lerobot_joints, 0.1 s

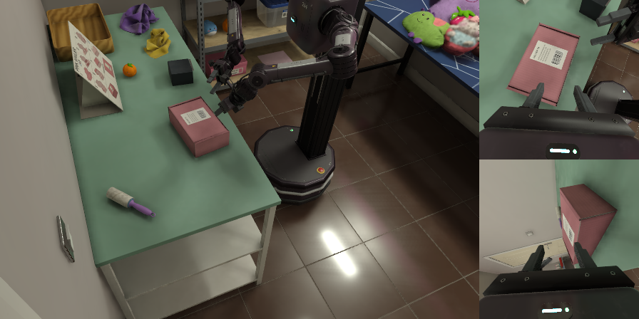R joints 58 45 -106 105 33 -18 -24, 547 0 924, 76 62 -19, -21 -3 -98, 60. L joints 108 57 -123 94 -39 25 -112, 571 211 966, 22 -53 -82, -92 -39 0, 60. Torso joints 739. Base. Camera 1025 1328 2015, -29 -60 -75, -92 39 4
{"right_j1.pos": 57.6, "right_j2.pos": 44.6, "right_j3.pos": -106.5, "right_j4.pos": 105.4, "right_j5.pos": 33.1, "right_j6.pos": -18.4, "right_j7.pos": -24.2, "right_grip.pos": 55, "left_j1.pos": 108.2, "left_j2.pos": 56.9, "left_j3.pos": -122.6, "left_j4.pos": 93.9, "left_j5.pos": -39.3, "left_j6.pos": 24.7, "left_j7.pos": -111.9, "left_grip.pos": 54, "t1.pos": 738.9, "forward.pos": 0.0, "left.pos": 0.0, "turn_left.pos": 0.0}

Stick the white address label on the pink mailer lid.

{"right_j1.pos": 57.8, "right_j2.pos": 48.2, "right_j3.pos": -106.8, "right_j4.pos": 108.9, "right_j5.pos": 33.3, "right_j6.pos": -17.8, "right_j7.pos": -25.1, "right_grip.pos": 55, "left_j1.pos": 109.7, "left_j2.pos": 59.0, "left_j3.pos": -123.0, "left_j4.pos": 94.6, "left_j5.pos": -40.8, "left_j6.pos": 25.6, "left_j7.pos": -113.3, "left_grip.pos": 54, "t1.pos": 739.1, "forward.pos": 0.0, "left.pos": 0.1, "turn_left.pos": 0.0}
